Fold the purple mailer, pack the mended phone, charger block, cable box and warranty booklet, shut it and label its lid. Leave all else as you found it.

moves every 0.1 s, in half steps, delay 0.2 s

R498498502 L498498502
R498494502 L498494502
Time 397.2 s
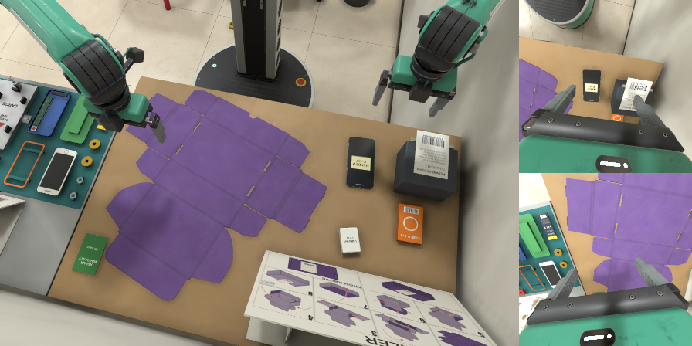C568 R431678341500600500598500478110e370624412 L575675358500600501597500478110e628635433

R498484502e504486497 L498484502e497490496
R499470504e504472499 L499470504e497474496
R499458504e504460499 L499456504e497464496
R499450504e504456497 L499448504e497462494
R498450502e504458497 L498448502e497464494
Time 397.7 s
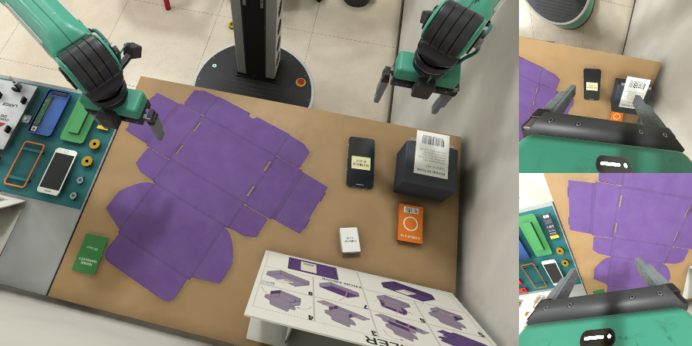C568 R431673341500600500598500478110e370621412 L575671358500600501597500478110e628632433

R498454502e504460497 L498452502e495464495
R498458502e506460497 L498456502e495464497
R498454502e504456497 L499454504e497460496
R498456502e504458497 L499456504e497462496
R499458504e504462497 L498458502e495466497
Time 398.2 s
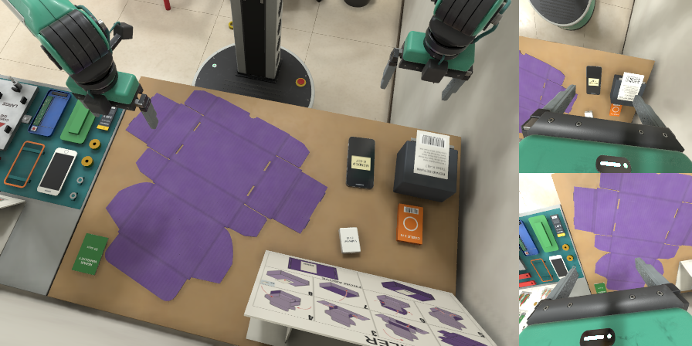C568 R431661341500600500598500478110e370609412 L575658358500600501597500478110e628621433

R499458504e504460497 L498458502e495464495
R498458502e504460497 L498458502e497464496
R498462502e506464497 L499462504e497468496
R498464502e506466497 L499462504e495470497
R498460502e504462497 L501460504e495466497
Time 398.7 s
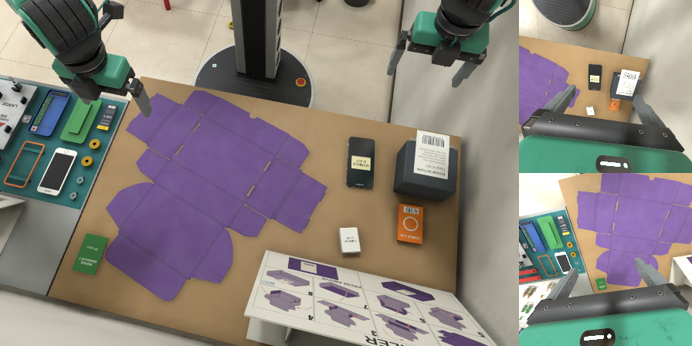C568 R431650341500600500598500478110e370598412 L575648358500600501597500478110e628610433

R499464504e504464499 L498462502e495466497
R499474504e506470499 L498472502e495470497
hold
R498496502
hold
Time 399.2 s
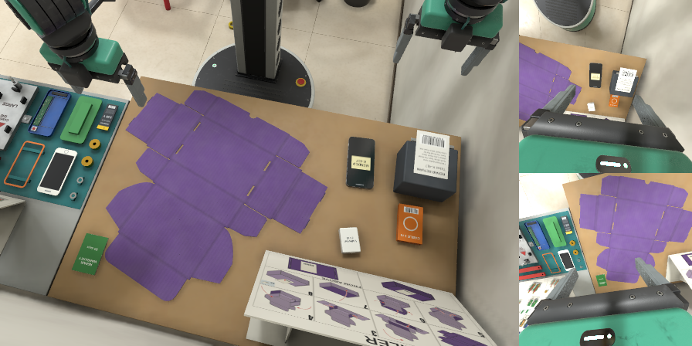C568 R431642342500600500598500478110e370589412 L575639358500600501597500478110e628600433

hold
hold
hold
L496500503
L491510497
L485524492498502502500e480534489
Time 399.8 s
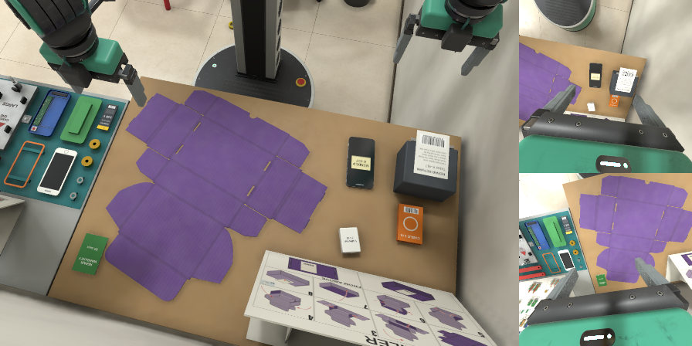C568 R431642341500600500598500478110e370588412 L575639358500600501597500478110e628600433

L477538485498504502500e470552486
L469550483498506502500e459564482
L457560480498506502500e450572479
L446568478498506502500e440578477
L436574478498508502500e430582476
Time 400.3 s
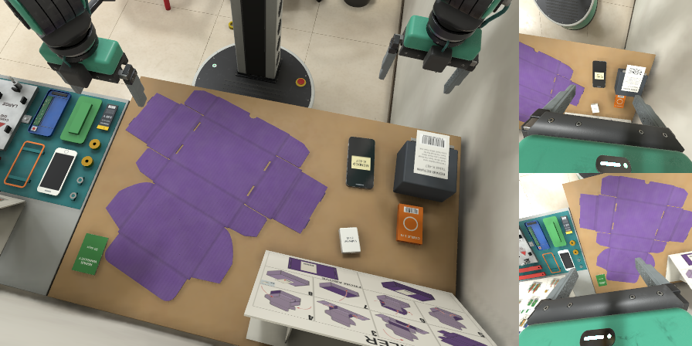C568 R431642341500600500598500478110e370588412 L570650354498600501597502475110e622609431

L426578481500510502500e420582478
L417580486500512502500e412580481
L409576490500512500500e408576482
L402572495500512500500e405570484
L402562497500512500500e405560486
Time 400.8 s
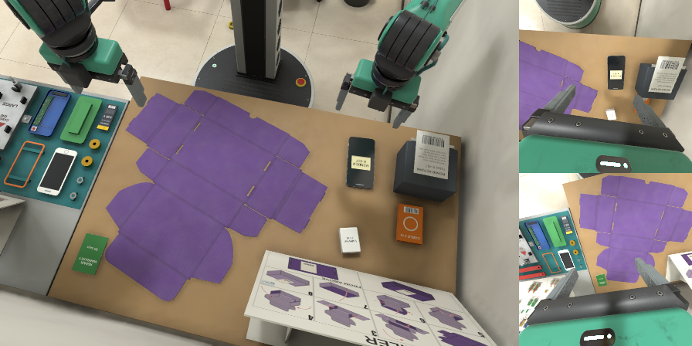C568 R431642341500600500598500478110e370588412 L551671349496600501594504466110e604630427

L407552500500512500500e409548490
L413544503500512500500e416542491
L426532505500512498500e430532493
L442524507500510498500e444522494
L458514504e459514496
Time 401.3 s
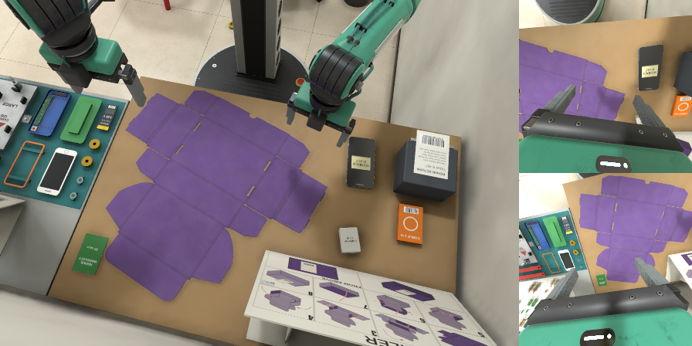C568 R431642341500600500598500478110e370588412 L526686348496600503590505456110e580645424

L476506504498502500500e475506498
hold
hold
hold
L500498502
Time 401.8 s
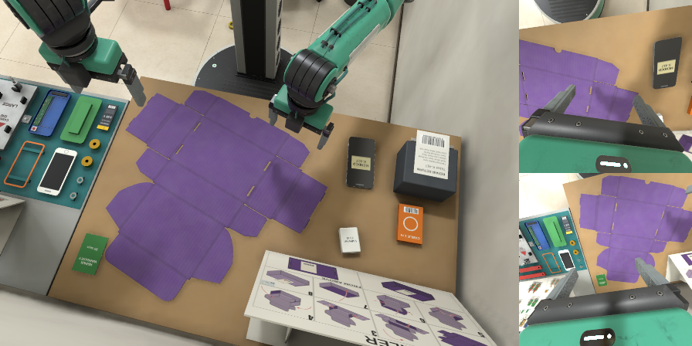C568 R431642341500600500598500478110e370588412 L519689349497600502588504452110e571649425

hold
L499496504
hold
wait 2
B503501500
L500498502 B511502498
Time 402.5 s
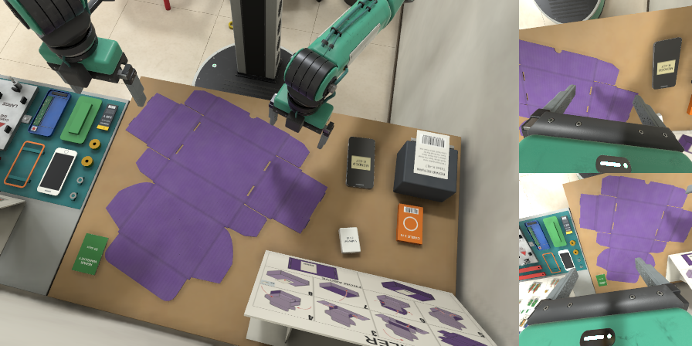C568 R431642341500600500598500478110e370588412 L519689349497600502588504452110e571649425

B522504496
B532507495
B541509494
B546509493
B549510492
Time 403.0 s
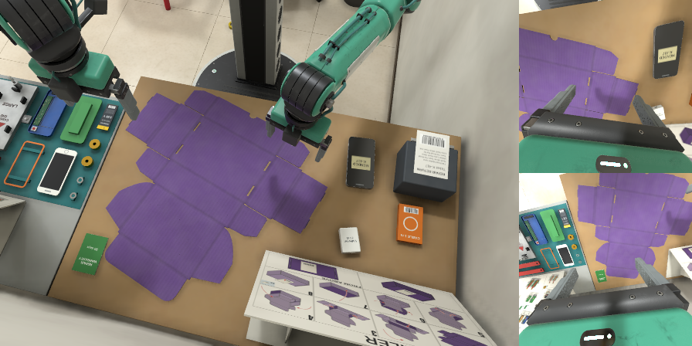C568 R429642332500600500597500477110e369588404 L517689338497600502587504451110e570649415

B547510492
B545509493
B538507494
B530506495
B520504496
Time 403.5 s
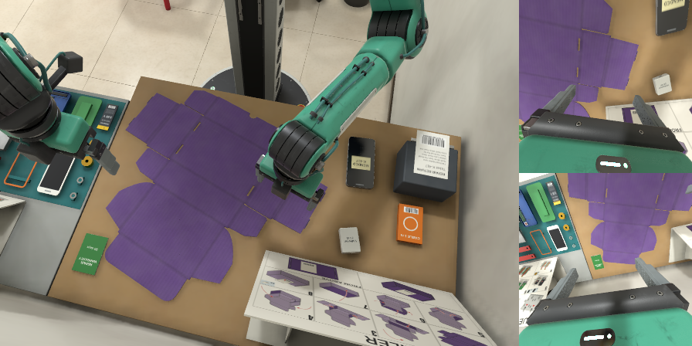C568 R424642307500600500597500474110e366588382 L512689311497600502586504449110e567649388

hold
hold
hold
hold
hold
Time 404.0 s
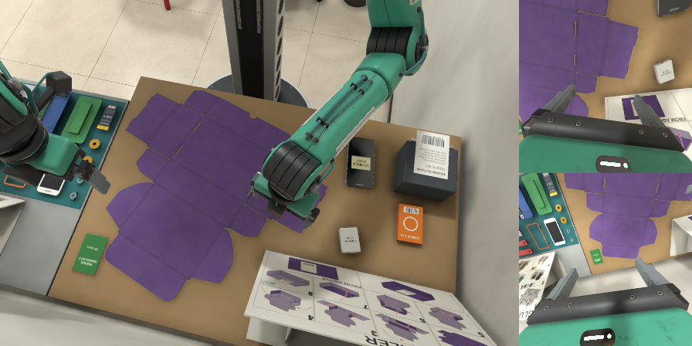C568 R422642302500600500596500473110e364588375 L510689305497600502585504448110e566649378

hold
hold
hold
hold
hold
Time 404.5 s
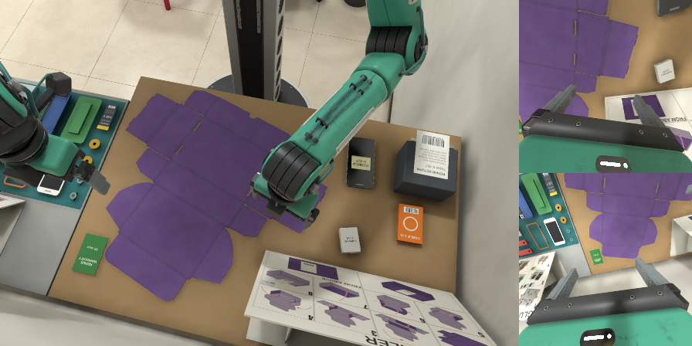C568 R422642301500600500596500473110e364588375 L510689304497600502585504448110e566649378

hold
R502500502500502498500
R510502502499504494500
R521506507500508488500
R534508509501512482500e502510502
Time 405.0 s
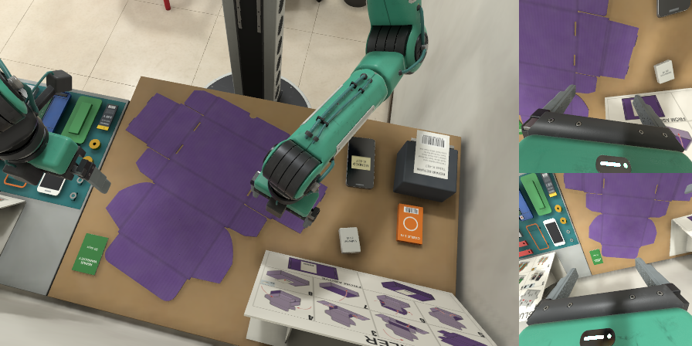C568 R423642301501600500596499472110e364588375 L510689305497600502585504448110e566649378

R546510511502520475500e501510504
R557510514503526469500e499516506
R567508514504530461500e496524511
R577502514509536454500e496528513
R583494515514544449500e496532515
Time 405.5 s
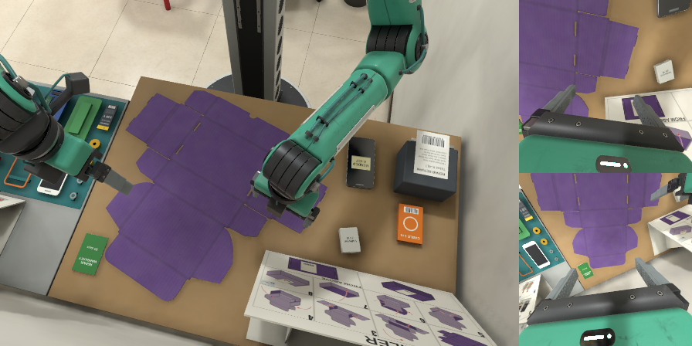C568 R434645303523597500588479457110e364591376 L510689305497600502585504448110e566649378

R590486517520550444500e497536517
R589474513527554439500e495534519
R586460509536560434500e495536521
R577448502546564430500e493538523
R566440494555568425500e494544527
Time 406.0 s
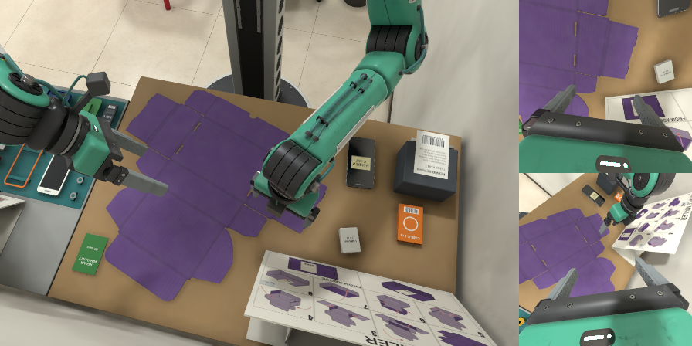C568 R457642306566575495542457420110e362599380 L510689305497600502585504448110e566649378

R546436485563570423500e494546529
R527434476573570420500e495548533
R505438465578568417500e495548535
R481448456586566412500e496548537
R458464452591566409500
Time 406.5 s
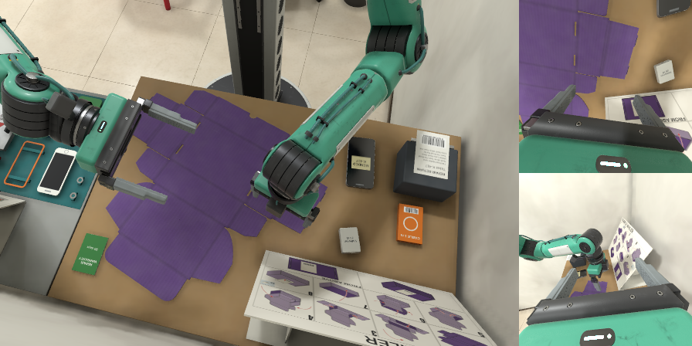C568 R470626301592526470467510406110e360609388 L510689305497600502585504448110e566649378

R436488449595564408500
R418514452597564406500
R409542461595562404500
R401568475595564404500e501546546
R400594493595564406500e497536545
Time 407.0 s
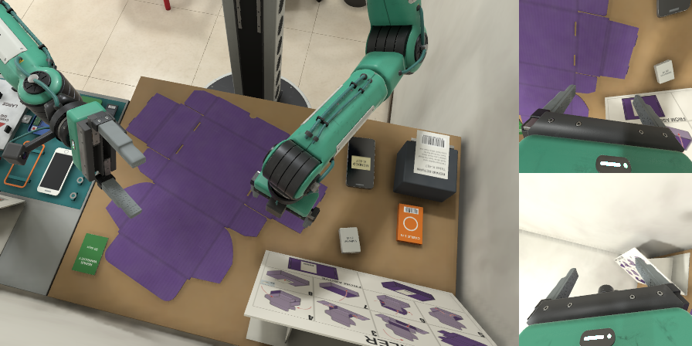C568 R455623288567499426479595479110e357620398 L510689305497600502585504448110e566649378

R403612513593566409500e497532545
R413626538588568416500e498532543
R420636561585568422500e498528543
R434634581580568431500e498524541
R447630599580568439500e500522538
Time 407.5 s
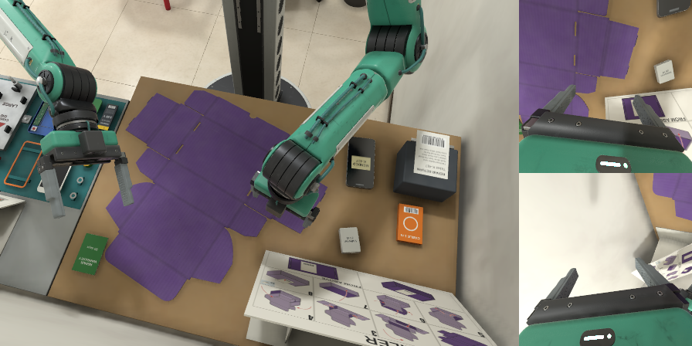C568 R430651291524533409566564541110e356630411 L510689305497600502585504448110e566649378

R459620612575568448500e499520535
R468606620570564457500e499516533
R477590625565560464500e499514531
R485574626561556472500e498512529
R490558621555550479500e500510524
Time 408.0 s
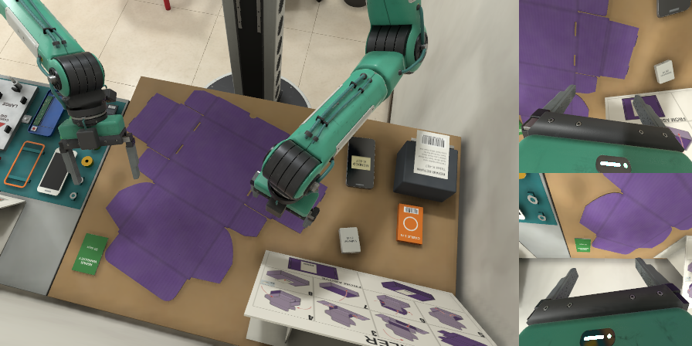C568 R418683319505580440600498507110e355636422 L510689305497600502585504448110e566649378

R493544614550544486500e499508522
R495532602545536491500e501508518
R498522589540530494500e500508516
R499514575532526495500e500506512
R501508559524520498500e502504510
